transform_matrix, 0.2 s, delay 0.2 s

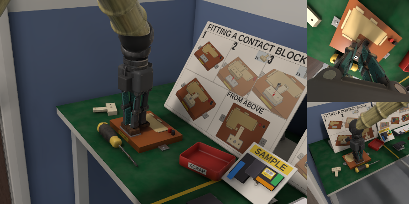R 746 -142 55, 0 0 -100, -5 -100 0, 17. Base. Camera 48 -749 529, 72 56 -42, 63 -78 4
matrix: 0.999 -0.050 0.001 0.746 -0.050 -0.999 0.002 -0.142 0.001 -0.002 -1.000 0.055; gripper: 0.017
base: 0.000 0.000 0.000

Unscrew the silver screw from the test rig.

matrix: 0.545 -0.838 0.001 0.739 -0.838 -0.545 0.000 -0.154 0.000 -0.001 -1.000 0.054
